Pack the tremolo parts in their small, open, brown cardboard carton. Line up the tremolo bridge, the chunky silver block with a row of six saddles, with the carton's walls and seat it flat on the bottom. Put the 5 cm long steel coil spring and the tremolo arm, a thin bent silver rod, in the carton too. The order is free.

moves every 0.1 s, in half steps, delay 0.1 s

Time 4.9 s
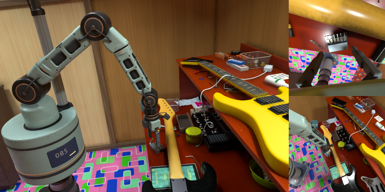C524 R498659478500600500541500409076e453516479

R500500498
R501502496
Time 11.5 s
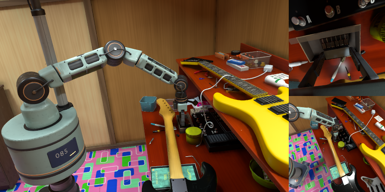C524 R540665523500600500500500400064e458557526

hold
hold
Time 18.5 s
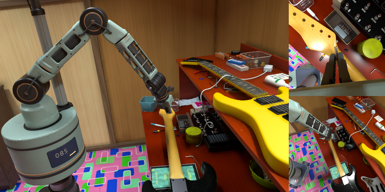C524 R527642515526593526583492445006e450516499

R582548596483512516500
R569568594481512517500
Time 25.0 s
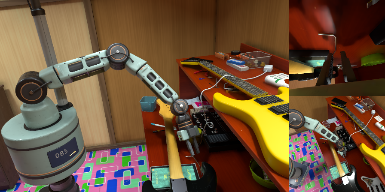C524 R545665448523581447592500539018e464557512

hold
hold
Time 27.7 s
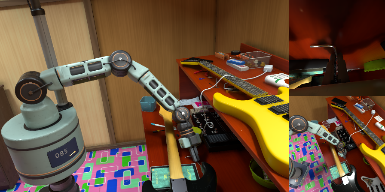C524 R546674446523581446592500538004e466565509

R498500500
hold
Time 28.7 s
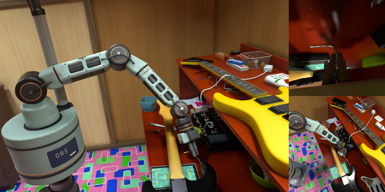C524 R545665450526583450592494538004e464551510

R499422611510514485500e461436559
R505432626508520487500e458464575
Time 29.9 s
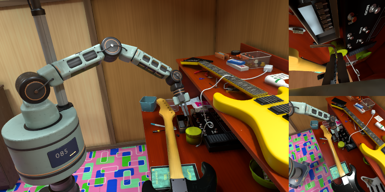C524 R547651511522581446597476503004e453553535

R501540573503516496500
R498536550503510496500
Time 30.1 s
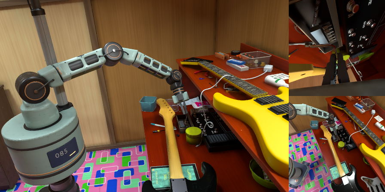C524 R547655521519582445596474494004e454563536

R498524528
hold
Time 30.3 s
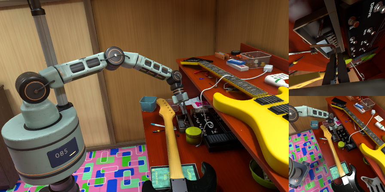C524 R547658525518582445596473492004e454567537

hold
hold
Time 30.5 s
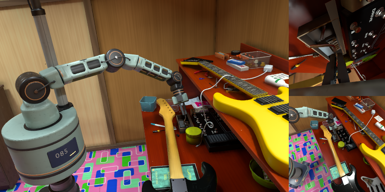C524 R547659526518582445596473491004e454567537

R500500502
R503500496
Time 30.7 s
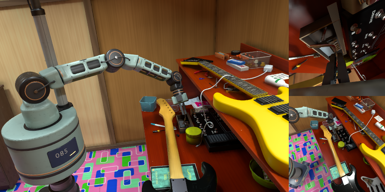C524 R546658527518582445596473491004e454568537

hold
R501498494
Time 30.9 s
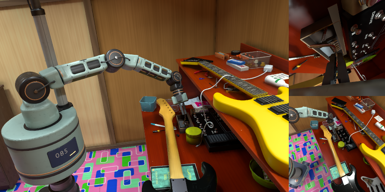C524 R547659527518582445596473491004e454568537

R501502494
R501506494
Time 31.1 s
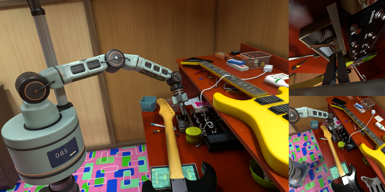C524 R547659526518582445596473491004e454568537

R501516496
R498528500
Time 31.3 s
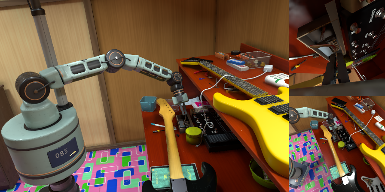C524 R547659526518582445596473491004e454569536

R498534500
R498534500500500500510
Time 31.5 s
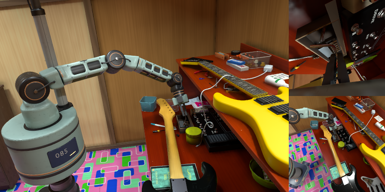C524 R547662525518582445596473491004e455571536

R500522500500500500507
R500512502
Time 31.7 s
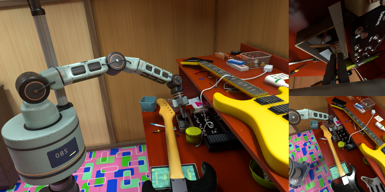C524 R547664526518582445596473491004e455573536

R500502502
hold
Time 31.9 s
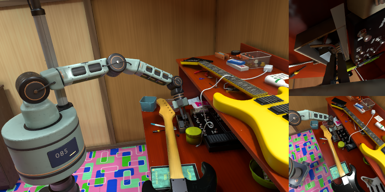C524 R547665526518582445596473491009e455573536

hold
hold
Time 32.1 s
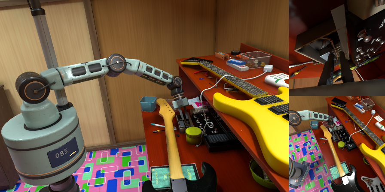C524 R547665526518582445596473491013e455574536

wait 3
Re506490489
hold
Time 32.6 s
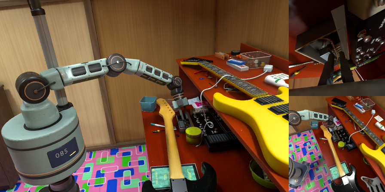C524 R547665526518582445596473491013e455573535

R498488500
R498470500502500498500e503458492
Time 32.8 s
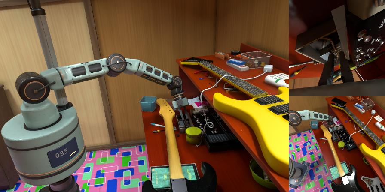C524 R547665526518582445596473491013e455573535

R496442499503500492500e496422499
R491418495504500486512
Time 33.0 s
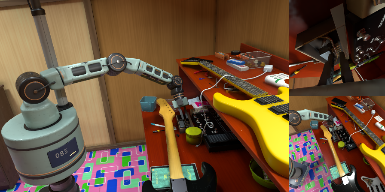C524 R547663526518582446596473491013e455568535

R481394491504500484500e470364512
R468378487504500486540e461348502
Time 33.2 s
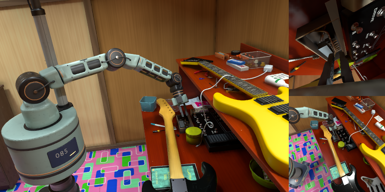C524 R547658525521582446595470491013e455563535

R450378480503500494540e457348491
R433388477499500504540e459360479
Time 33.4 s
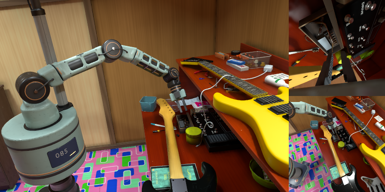C524 R544646524525581448593465490042e450545535

R416406479496500512527e457378479
R408424478496502516500e457394477
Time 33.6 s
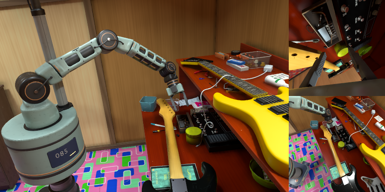C524 R540640523525582448593466490068e448539535

R412446478496502514500e463414476
R425462484497500510500e471434479
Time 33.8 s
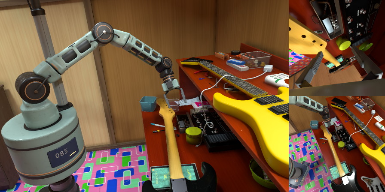C524 R533633521522582447595469491080e445530533

R449478488497500506500
R471488493
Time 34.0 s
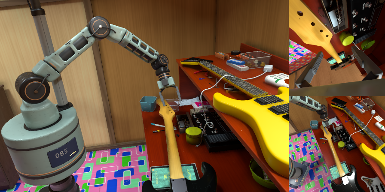C524 R526629520519582446595472491080e442524531

hold
R496498499
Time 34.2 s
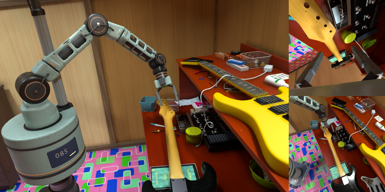C524 R523628519518582446596473491080e440521530

hold
hold
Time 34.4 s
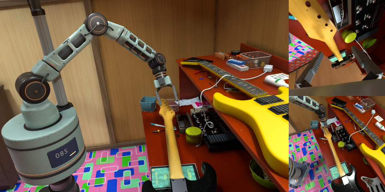C524 R523628519518582446596473491080e440521530

hold
hold
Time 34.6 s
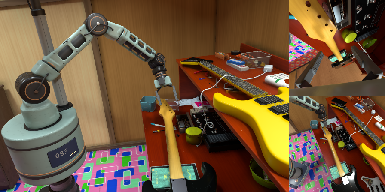C524 R523628519518582446596473491080e440521530

hold
hold
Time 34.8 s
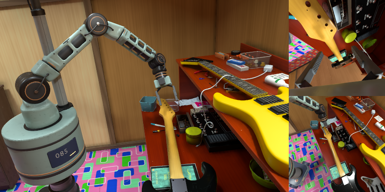C524 R523628519518582446596473491080e440521530

hold
hold
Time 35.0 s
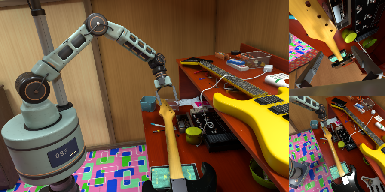C524 R523628519518582446596473491080e440521530

done
